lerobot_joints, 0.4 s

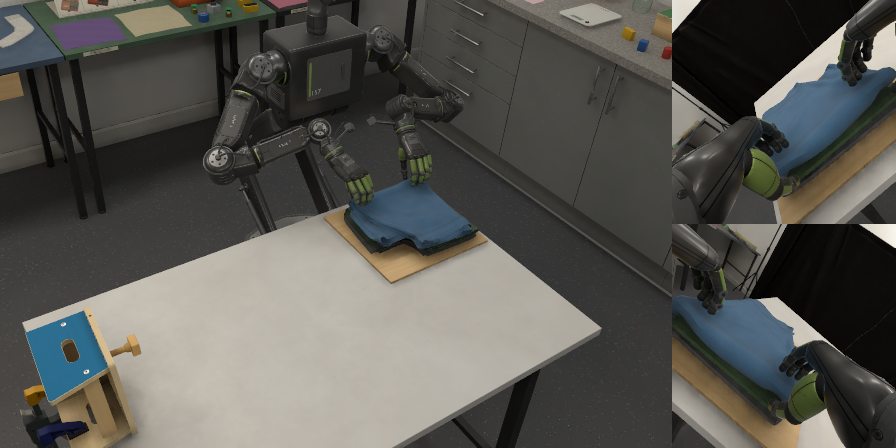R joints 45 46 -60 134 18 -80 63, 444 -110 77, 26 10 -96, 94 18 28, 43, tips 15 18 125, 21 76 125, 4 76 125, -13 77 122, -28 78 109. L joints 44 37 -60 132 14 -86 62, 442 76 73, 25 -9 -96, -95 18 -27, 43, tips 15 -18 125, 21 -76 125, 4 -76 125, -13 -76 122, -28 -79 109. Torso joints 321. Base. Camera 1794 -1176 1315, -64 46 -62, 56 83 5
{"right_j1.pos": 44.9, "right_j2.pos": 45.7, "right_j3.pos": -59.9, "right_j4.pos": 134.2, "right_j5.pos": 18.0, "right_j6.pos": -79.7, "right_j7.pos": 63.3, "right_grip.pos": 45, "right_thumb_x.pos": 14.9, "right_thumb_y.pos": 17.5, "right_thumb_z.pos": 124.5, "right_index_x.pos": 20.9, "right_index_y.pos": 75.9, "right_index_z.pos": 125.3, "right_middle_x.pos": 4.1, "right_middle_y.pos": 76.1, "right_middle_z.pos": 125.3, "right_ring_x.pos": -12.8, "right_ring_y.pos": 76.8, "right_ring_z.pos": 121.5, "right_little_x.pos": -27.9, "right_little_y.pos": 78.3, "right_little_z.pos": 109.4, "left_j1.pos": 43.8, "left_j2.pos": 37.0, "left_j3.pos": -60.0, "left_j4.pos": 132.3, "left_j5.pos": 14.3, "left_j6.pos": -85.9, "left_j7.pos": 61.7, "left_grip.pos": 45, "left_thumb_x.pos": 14.8, "left_thumb_y.pos": -17.6, "left_thumb_z.pos": 124.5, "left_index_x.pos": 21.2, "left_index_y.pos": -75.7, "left_index_z.pos": 125.1, "left_middle_x.pos": 4.1, "left_middle_y.pos": -75.9, "left_middle_z.pos": 125.2, "left_ring_x.pos": -12.6, "left_ring_y.pos": -76.5, "left_ring_z.pos": 121.6, "left_little_x.pos": -27.9, "left_little_y.pos": -78.5, "left_little_z.pos": 109.3, "t1.pos": 320.9, "forward.pos": 0.0, "left.pos": 0.0, "turn_left.pos": 0.0}

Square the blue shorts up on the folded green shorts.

{"right_j1.pos": 45.3, "right_j2.pos": 45.6, "right_j3.pos": -59.6, "right_j4.pos": 134.6, "right_j5.pos": 19.8, "right_j6.pos": -80.7, "right_j7.pos": 63.3, "right_grip.pos": 48, "right_thumb_x.pos": 14.9, "right_thumb_y.pos": 15.8, "right_thumb_z.pos": 124.5, "right_index_x.pos": 20.9, "right_index_y.pos": 77.3, "right_index_z.pos": 125.2, "right_middle_x.pos": 4.1, "right_middle_y.pos": 77.6, "right_middle_z.pos": 125.3, "right_ring_x.pos": -12.8, "right_ring_y.pos": 78.2, "right_ring_z.pos": 121.6, "right_little_x.pos": -27.9, "right_little_y.pos": 80.7, "right_little_z.pos": 109.4, "left_j1.pos": 44.4, "left_j2.pos": 36.7, "left_j3.pos": -59.5, "left_j4.pos": 132.5, "left_j5.pos": 16.3, "left_j6.pos": -87.5, "left_j7.pos": 61.5, "left_grip.pos": 49, "left_thumb_x.pos": 14.7, "left_thumb_y.pos": -15.7, "left_thumb_z.pos": 124.5, "left_index_x.pos": 21.1, "left_index_y.pos": -77.0, "left_index_z.pos": 125.0, "left_middle_x.pos": 4.1, "left_middle_y.pos": -77.4, "left_middle_z.pos": 125.2, "left_ring_x.pos": -12.6, "left_ring_y.pos": -78.0, "left_ring_z.pos": 121.6, "left_little_x.pos": -27.9, "left_little_y.pos": -80.0, "left_little_z.pos": 109.3, "t1.pos": 320.9, "forward.pos": -0.2, "left.pos": 0.3, "turn_left.pos": 0.0}
